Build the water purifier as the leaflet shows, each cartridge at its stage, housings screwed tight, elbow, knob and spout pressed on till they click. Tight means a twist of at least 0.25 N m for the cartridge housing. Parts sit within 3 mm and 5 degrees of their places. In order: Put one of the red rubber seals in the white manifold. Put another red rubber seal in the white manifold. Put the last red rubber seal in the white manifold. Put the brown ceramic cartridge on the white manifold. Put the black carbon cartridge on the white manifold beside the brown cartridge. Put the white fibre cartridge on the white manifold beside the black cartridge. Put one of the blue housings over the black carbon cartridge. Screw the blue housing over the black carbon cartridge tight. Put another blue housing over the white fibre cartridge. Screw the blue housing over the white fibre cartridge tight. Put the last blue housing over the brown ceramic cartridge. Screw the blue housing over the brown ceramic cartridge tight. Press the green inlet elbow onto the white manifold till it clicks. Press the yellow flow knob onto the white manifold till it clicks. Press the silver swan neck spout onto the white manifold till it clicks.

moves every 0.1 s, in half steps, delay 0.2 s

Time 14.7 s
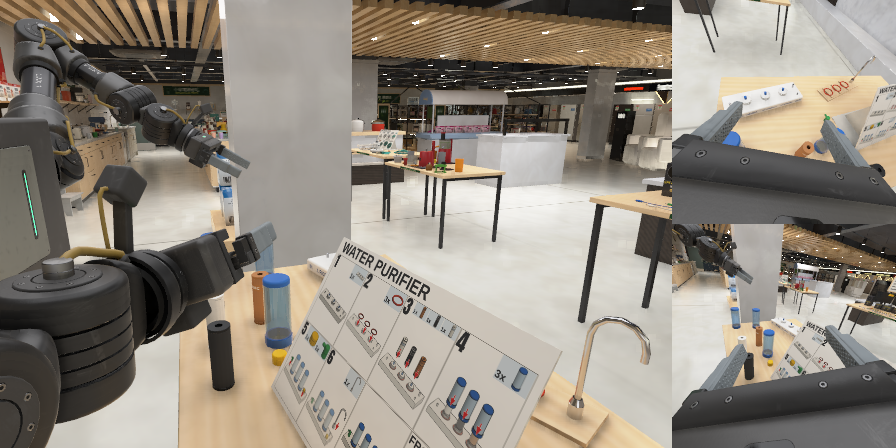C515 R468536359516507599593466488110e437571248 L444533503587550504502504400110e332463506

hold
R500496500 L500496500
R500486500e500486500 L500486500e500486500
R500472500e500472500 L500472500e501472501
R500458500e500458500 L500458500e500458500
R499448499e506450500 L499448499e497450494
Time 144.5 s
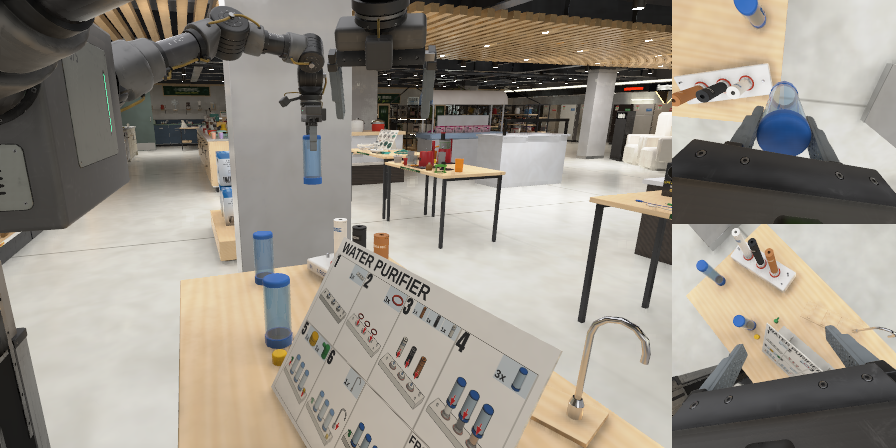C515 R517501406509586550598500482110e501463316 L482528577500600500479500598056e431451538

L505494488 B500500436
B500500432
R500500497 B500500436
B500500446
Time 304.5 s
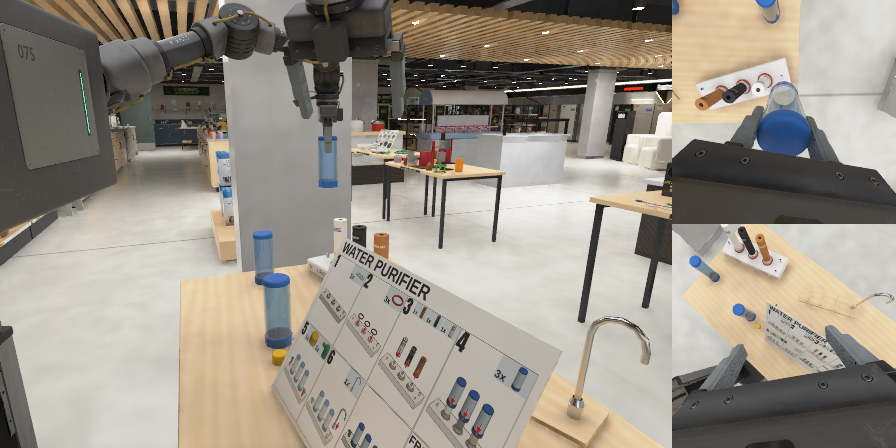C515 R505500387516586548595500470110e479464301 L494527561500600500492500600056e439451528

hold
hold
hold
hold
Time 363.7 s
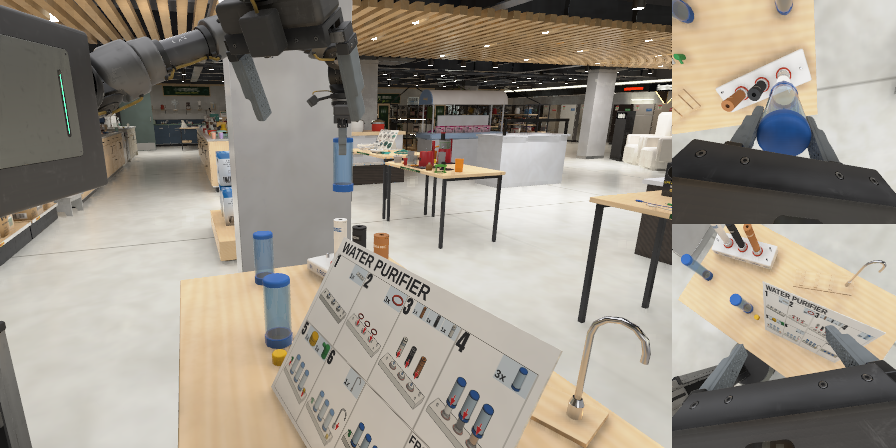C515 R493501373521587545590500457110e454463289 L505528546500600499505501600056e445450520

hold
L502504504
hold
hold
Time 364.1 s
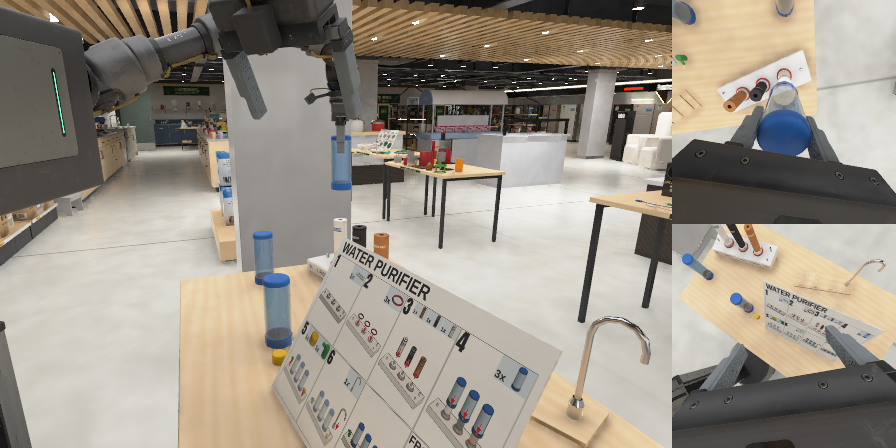C515 R491501371522586546590500457110e454463289 L504526545500600500505500600056e445450520

B503500504
B512500517
B523501535
R509504508 L507506508 B529501545
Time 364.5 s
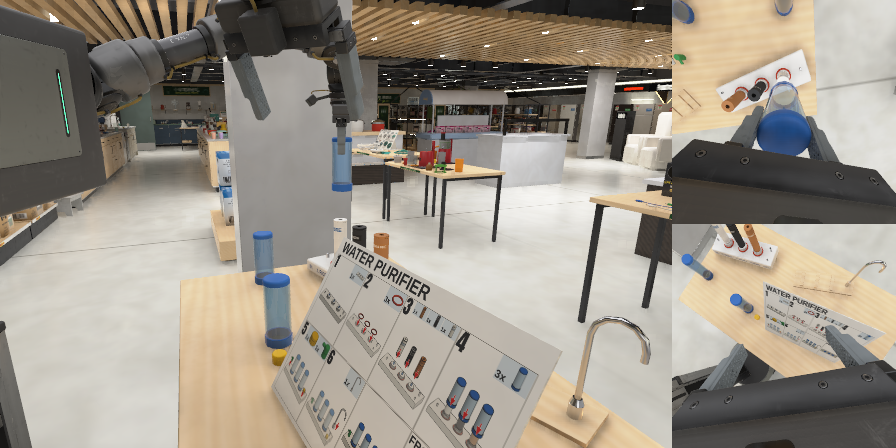C515 R492501372522586545590500457110e455463289 L504527546500600500505500600056e445450520

B528501543
B518501527
R493496496 L493494496
R482492484 L486484486
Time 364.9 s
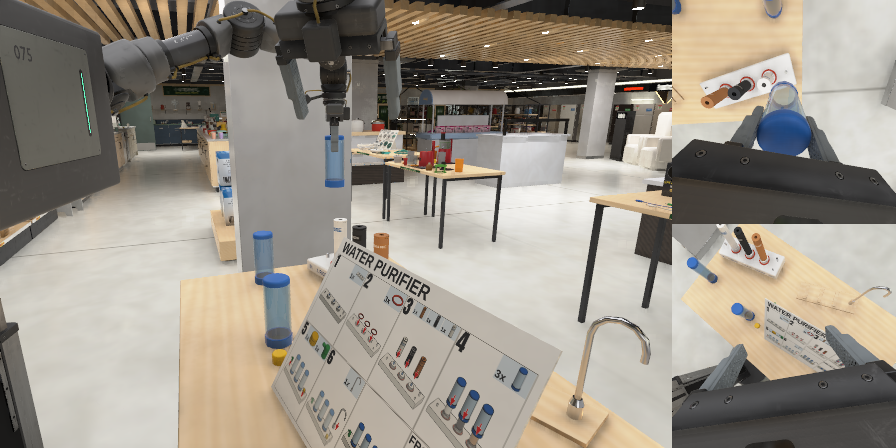C515 R506501387516586548595500467110e477463301 L499528562500600500494500600056e442450530

hold
R486494489
hold
hold
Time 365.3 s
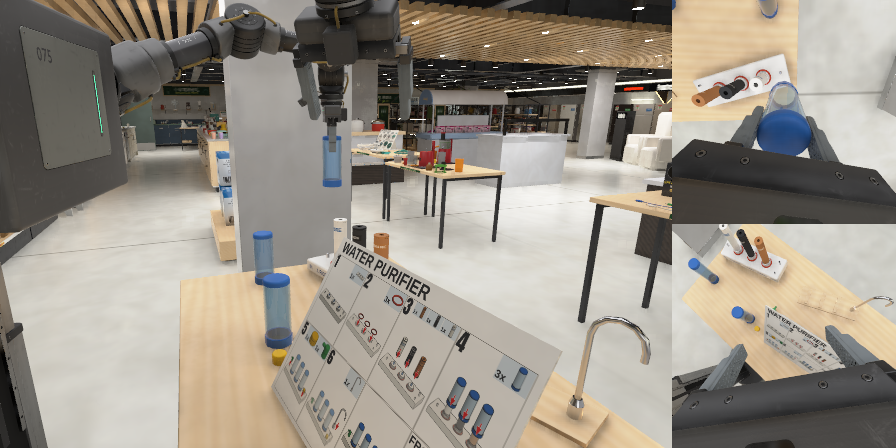C515 R507501389516586548595500469110e481463303 L496527564500600500492500600056e441450531

L511510506
hold
hold
hold
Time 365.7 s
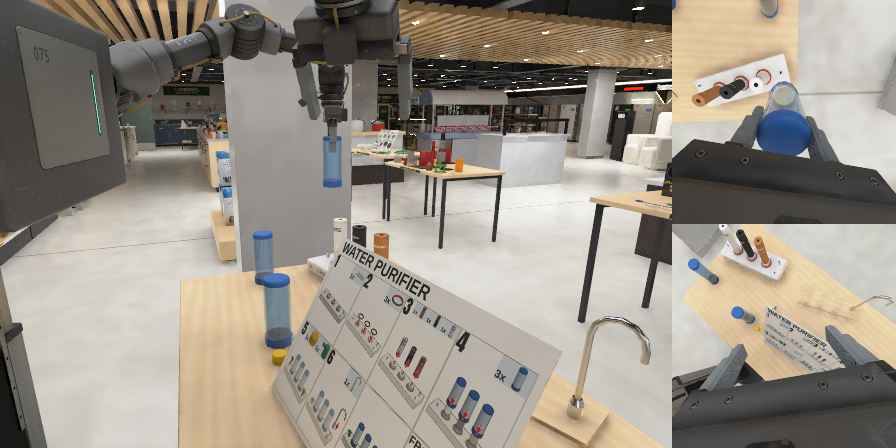C515 R508501390515587548595500469110e481463303 L498528565500600499492501600056e442450531

hold
L501502507
L499498513500500500500
L487486521500498497500
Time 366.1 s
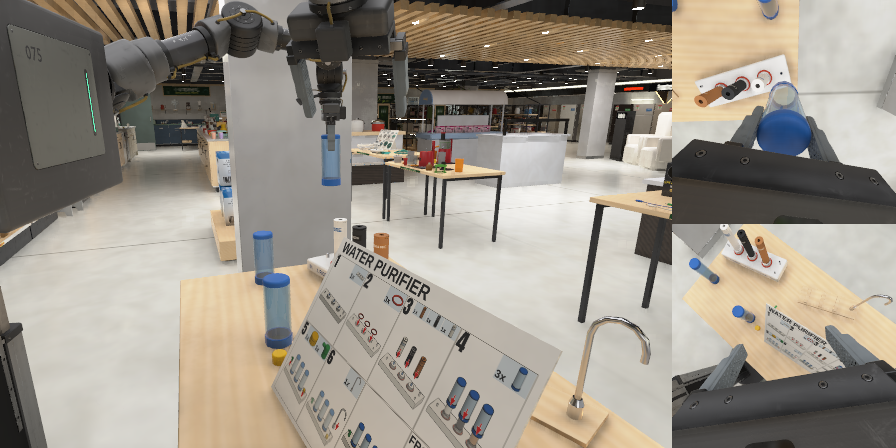C515 R506500389516586548595500469110e481463303 L497526563500600500492500600056e442450531

L476474527501498493500
L466468534501496490500
L460468542503496489500
L456470552503496489500
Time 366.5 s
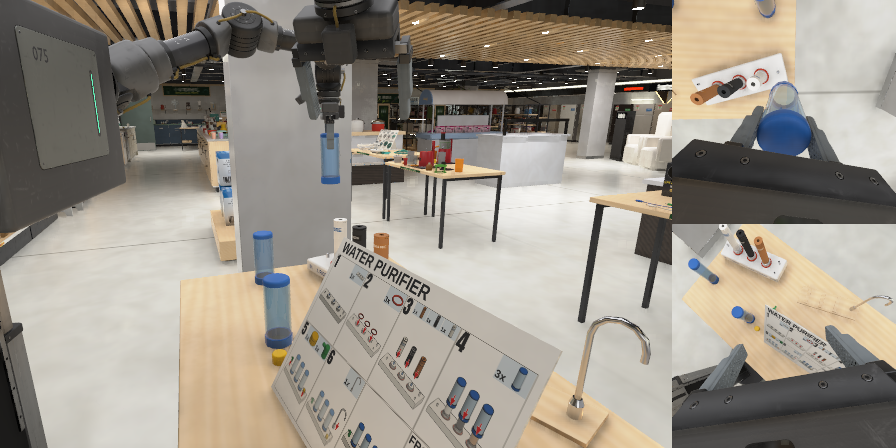C515 R507501390515586548595500469110e481463303 L495525568502600500491500600056e439449533

L453472555504496487500
L449472551504496484500
L445474549506496483500
L443480545506496483500
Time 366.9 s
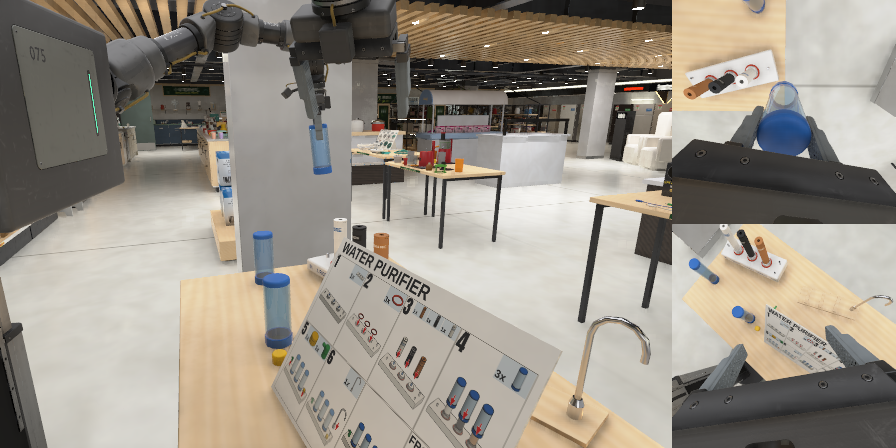C515 R507501390516586548595500469110e481463303 L487519577511599502488499599056e426445541

L445488541504498482500
L449496537506500480500
L455504531507500479500
L462508521506502477500
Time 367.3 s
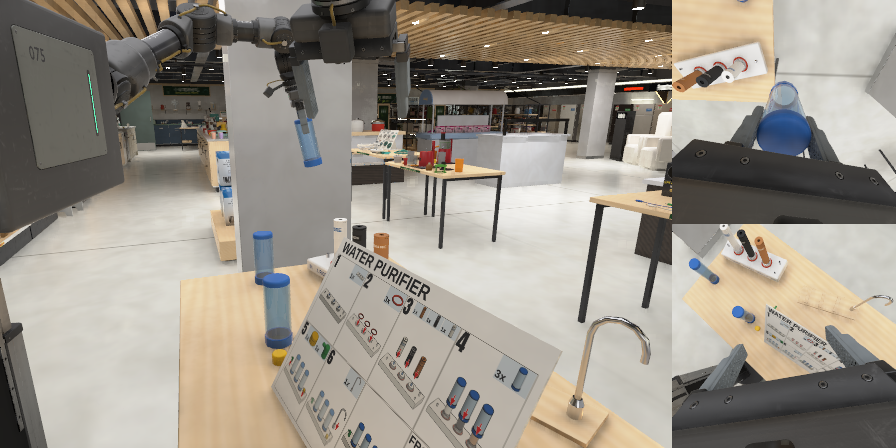C515 R507501389516586548595500469110e481463303 L475515587523597506486497599056e406445550

L470512513506504477500
L480514503506504477500
L492516497506504480500
L500518492504506482500
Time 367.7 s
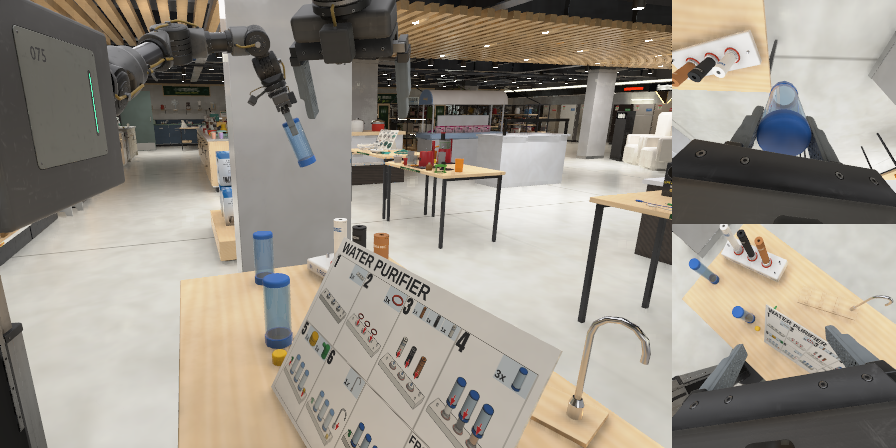C515 R507501390516586548595500469110e481463303 L467516592538592510487495599056e386455558

L507516487504508482500
L513514482504508482500
L517510480503508483500
L523510475503508483500
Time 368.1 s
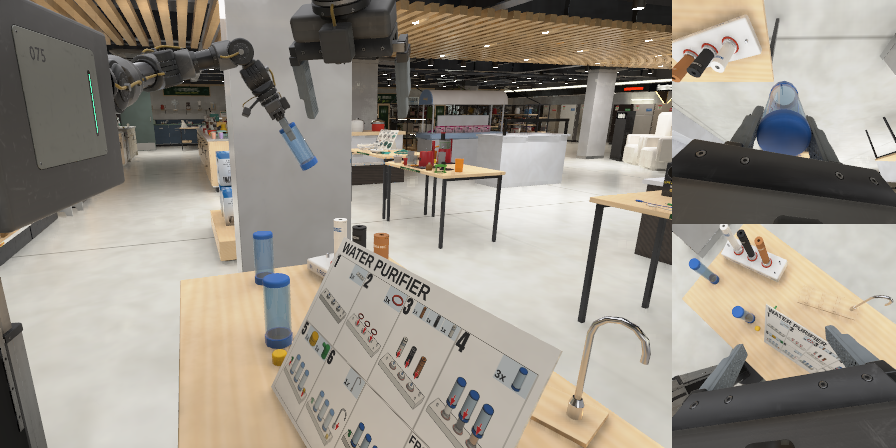C515 R507501390516586548595500469110e481463303 L467520590551585511490493599056e376472562

L533508468503510483500
L550502451503514477500
L562492441504516476500e511552494
L560484441503514477500e500520497
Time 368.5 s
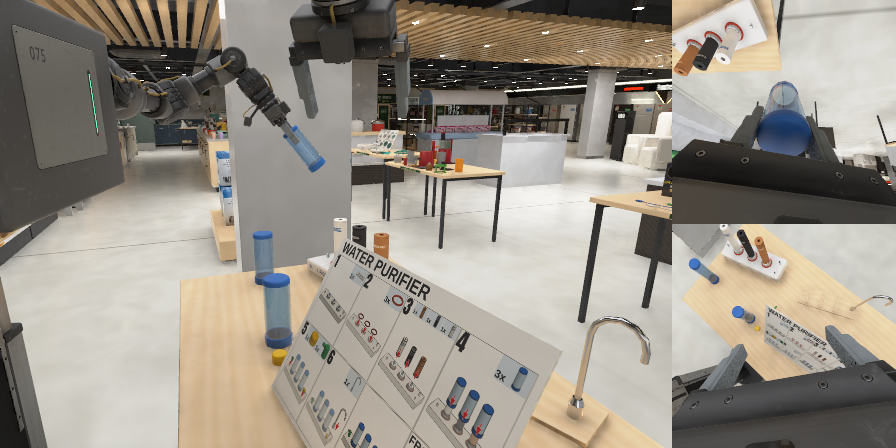C515 R507501390516586548595500469110e481463303 L472522585562578510495492600056e378494563

L554478444501512482500e496490501
L543478452500510486500e504492501
L535480462500510489500e513508499
L527482473499506490500e516510499
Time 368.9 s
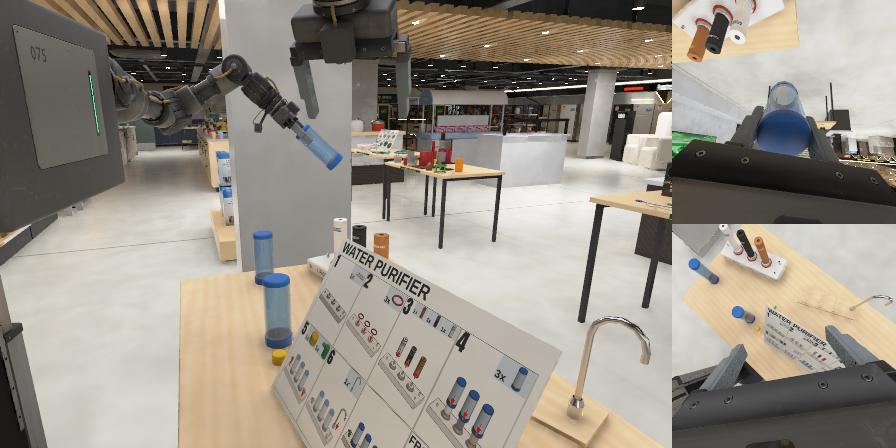C515 R507501390516586548595500469110e481463303 L483520574573568505503489599056e379499562

L521486479499504493500e516508499
L516490482499504496500e513508499
L511490486500504497500e510506499
L506492492500502497500e507506499
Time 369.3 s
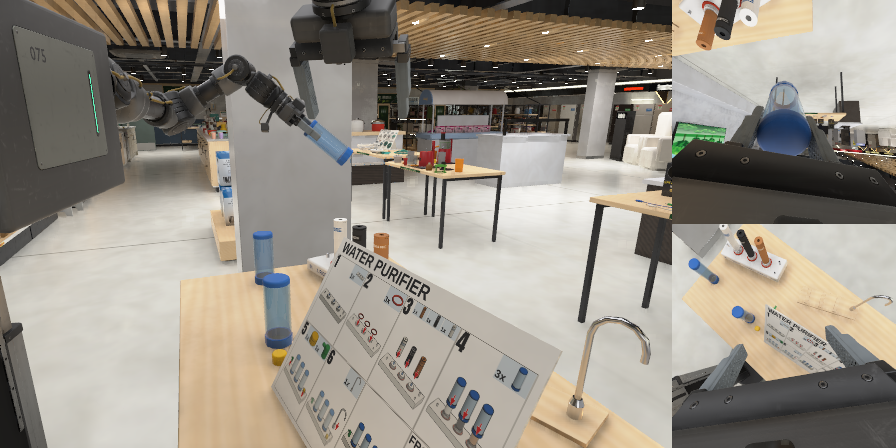C515 R507501390516586548595500469110e481463303 L489517568577563501507489599056e382500562

L503494494
hold
hold
hold
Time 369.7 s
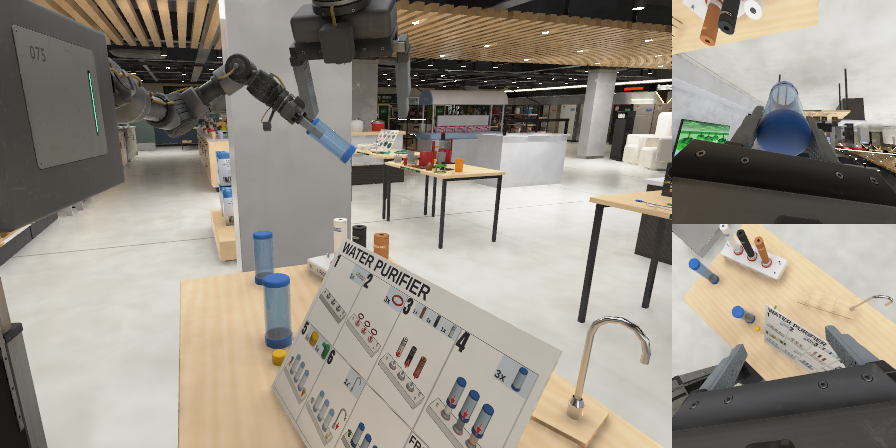C515 R507501390516586548595500469110e481463303 L491515566579562500509489599056e384501562

L507504490501500504500
L513514482501500510500e520476503
L518522473500500517500e544486499
L520528466500500523500e571504492
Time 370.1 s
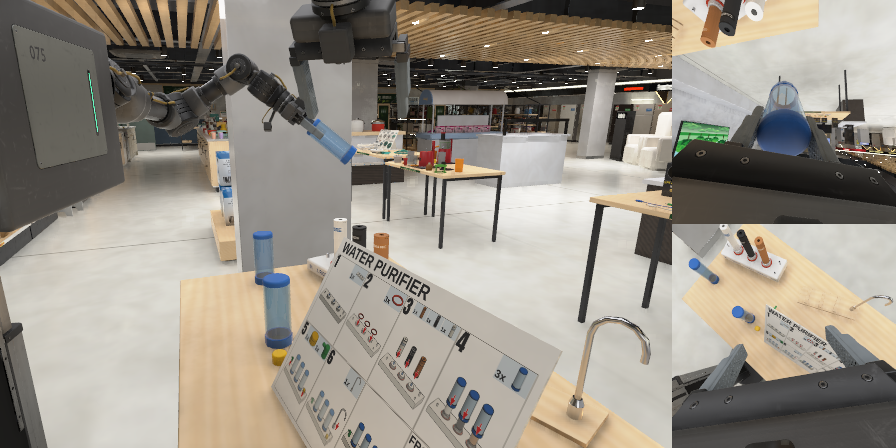C515 R507501390516586548595500469110e481463303 L492516565577563500509489599056e384500562

L527528459500502525500e583502487
L528530455501502527500e576476489
L527530456501500527500e562450492
L524530456500500525500e558444490
